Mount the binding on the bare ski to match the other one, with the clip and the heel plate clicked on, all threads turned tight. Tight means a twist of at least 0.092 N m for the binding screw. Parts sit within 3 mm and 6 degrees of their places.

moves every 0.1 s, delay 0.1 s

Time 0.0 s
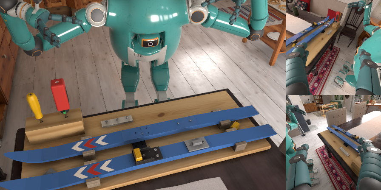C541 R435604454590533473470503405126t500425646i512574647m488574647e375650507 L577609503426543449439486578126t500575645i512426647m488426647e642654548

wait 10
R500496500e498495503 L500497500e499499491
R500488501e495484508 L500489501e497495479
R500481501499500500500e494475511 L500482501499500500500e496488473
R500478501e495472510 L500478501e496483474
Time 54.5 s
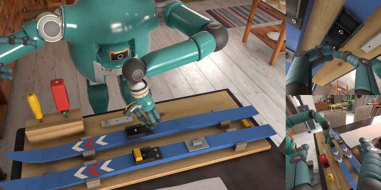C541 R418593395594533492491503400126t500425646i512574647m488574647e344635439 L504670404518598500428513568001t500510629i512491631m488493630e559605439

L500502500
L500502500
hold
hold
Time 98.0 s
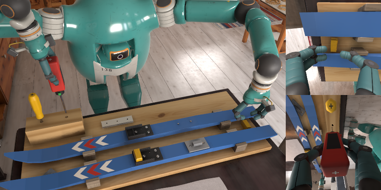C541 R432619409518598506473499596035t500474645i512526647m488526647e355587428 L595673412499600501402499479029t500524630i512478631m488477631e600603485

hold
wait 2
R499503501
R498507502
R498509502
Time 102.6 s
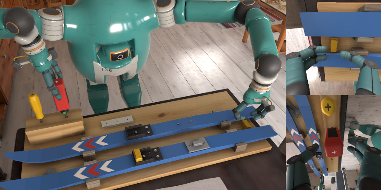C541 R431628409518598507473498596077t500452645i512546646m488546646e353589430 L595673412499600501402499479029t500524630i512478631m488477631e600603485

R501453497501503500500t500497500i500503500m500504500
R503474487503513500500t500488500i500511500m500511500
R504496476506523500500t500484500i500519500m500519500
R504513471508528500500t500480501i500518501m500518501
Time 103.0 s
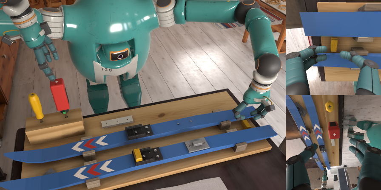C541 R431610408519598507478497597083t500450645i512549647m488550646e358584427 L595672412499600501402499479029t500524630i512478631m488477631e600603485

R505523471508529500500t500487501i500514500m500514500
R505526472508529500500t500493500i500509499m500508499
R505525472508529500500t500495499
R505525471508529500500t500497499m500502500e504507494
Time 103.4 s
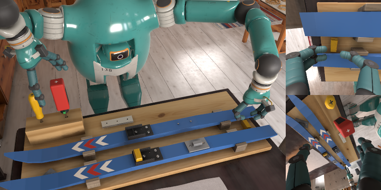C541 R433616396523597511520485597126t500428647i512571647m488571647e360587423 L595673412499600501402499479029t500524630i512478631m488477631e600603485

R505526471508529500500e505505494
R505525472507529500500
R504526472507529500500
R504527472508529500500
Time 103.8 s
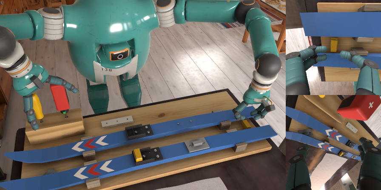C541 R436628381529595512564472572126t500425646i512574646m488574647e363590420 L595672412499600501402499479029t500524630i512478631m488477631e600602485

R505528472508529500500
R505534475506526500500
R503540480505521500500e505511494
R502538488503512500500
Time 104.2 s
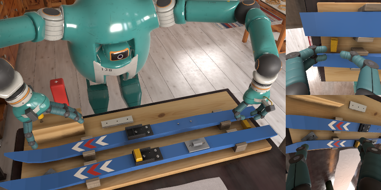C541 R438642369534594510587465535126t500425645i512574646m488574647e366596416 L595673412499600501402499479029t500524630i512478631m488477631e600602485

R501533496
R500526500500501500500
R500517501
R500508501
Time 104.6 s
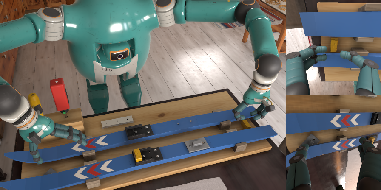C541 R439656366535593509590464524126t500425645i512574646m488574647e367601414 L595673412499600501402499479029t500524630i512478631m488477631e600602485

hold
hold
hold
hold
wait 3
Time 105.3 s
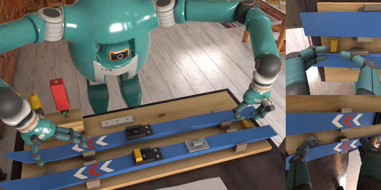C541 R439658366535593509590464524126t500425645i512574646m488574647e367601415 L595673412499600501402499479029t500524630i512478631m488477631e600602485

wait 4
R500512499
R500523498
R500524499
R500520500
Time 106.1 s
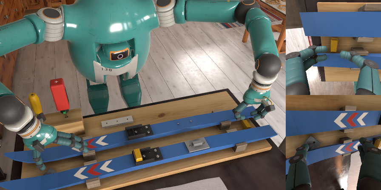C541 R439665365535593509590464524126t500425645i512574646m488574647e367604414 L595673412499600501402499479029t500524630i512478631m488477631e600602485

R500515500
R500509500
R500504500
hold
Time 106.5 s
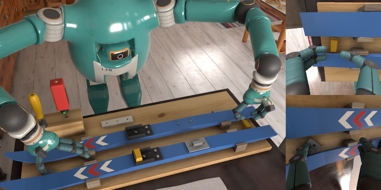C541 R439670365535593509590464524126t500425645i512574646m488574647e367606414 L595673412499600501402499479029t500524630i512478631m488477631e600602485

hold
R500502501
R499502503
R498502507e496495503
R497502510501500499500e493495505
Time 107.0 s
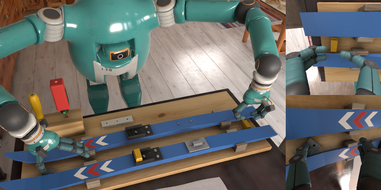C541 R438670366534594508590465524126t500425645i512574646m488574647e367606414 L595673412499600501402499479029t500524630i512478631m488477631e600602485

R496501512
R496501511
R498499506
R500496502
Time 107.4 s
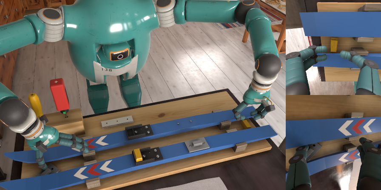C541 R437670370534594508590465524126t500425645i512574646m488574647e364604416 L595673412499600501402499479029t500524630i512478631m488477631e600603485

R506496498
R512498497
R514500497
R515500497
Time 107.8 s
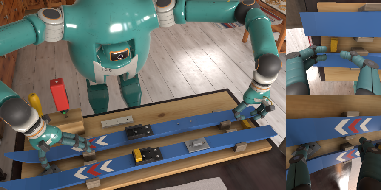C541 R440669370535593509590464524126t500425645i512574646m488574647e365605415 L595673412499600501402499479029t500524630i512478631m488477631e600603485

R515500497
R514500496
R514500496
R514500496
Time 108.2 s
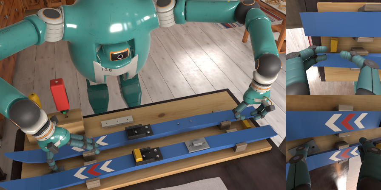C541 R447669368535593509590464524126t500425645i512574646m488574647e370606412 L595673412499600501402499479029t500524630i512478631m488477631e600603485

R513500497
R510500497
R506500498
hold
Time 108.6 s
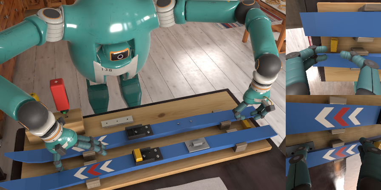C541 R452669367535593509590464524126t500425645i512574646m488574647e375607409 L595673412499600501402499479029t500524630i512478631m488477631e600603485

hold
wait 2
R503501501
R505502501
R504503500
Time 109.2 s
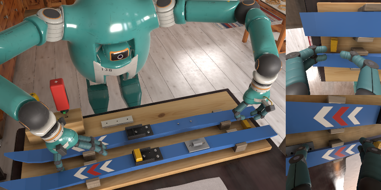C541 R452669367535593509590464524126t500425645i512574646m488574647e375607409 L595673412499600501402499479029t500524630i512478631m488477631e600603485

R502504500
R500503501
R499503503
R498502507
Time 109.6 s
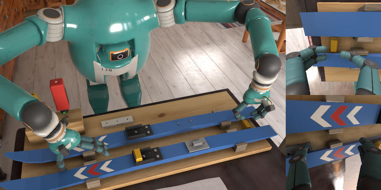C541 R454670367535593509590464524126t500425645i512574646m488574647e376608409 L595673412499600501402499479029t500524630i512478631m488477631e600603485

R497502511
R496502513500500499500e491494505
R496502513e491495505
R496502512
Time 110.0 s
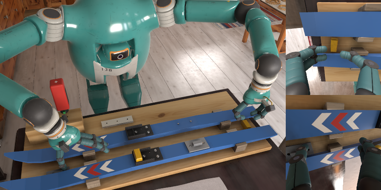C541 R453670371534594508590465525126t500425645i512574646m488574647e373606410 L595673412499600501402499479029t500524630i512478631m488477631e600602485

R496502510
R498502506
hold
hold
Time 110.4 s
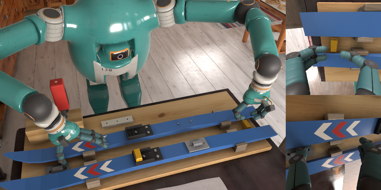C541 R452670374535593508590465525126t500425645i512574646m488574647e371605412 L595673412499600501402499479029t500524630i512478631m488477631e600603485

R500500501
R500497500
R500494499
R500492499
R500488499
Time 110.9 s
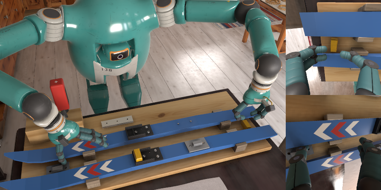C541 R452669374535593508590464524126t500425645i512574646m488574647e371605412 L595673412499600501402499479029t500524630i512478631m488477631e600603485

R500485498t500504500i500495500m500496500
R498485498500500501500t500512500i500487500m500488500
R495489497499500503500t500512500i500488500m500489500
R491495495499500505500t500510500i500489500m500490500
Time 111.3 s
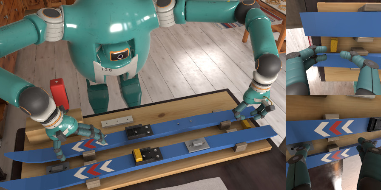C541 R451663374535593508590464524121t500430646i512568647m488568647e371603412 L595673412499600501402499479029t500524630i512478631m488477631e600602485

R487501493498499507500t500507500i500488500m500490500
R485504492498499508500t500505500i500488500m500490500
R484505492498500508500t500505500i500488500m500490500
R483507492497500509500t500506499i500488495m500490499
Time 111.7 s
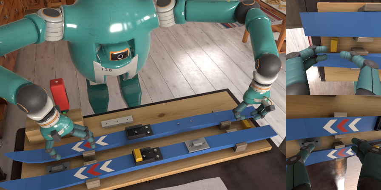C541 R446663371525596506593474526095t500442646i512552647m488555647e371601412 L595673412499600501402499479029t500524630i512478631m488477631e600602485

R483508492497499509500t500508500i500488491m500489496e503495499
R484507492497499509500t500508500i500487485m500489491
R485506492497500508500t500509498i500489488m500487485
R486507493498500508500t500509494i500495493m500489488
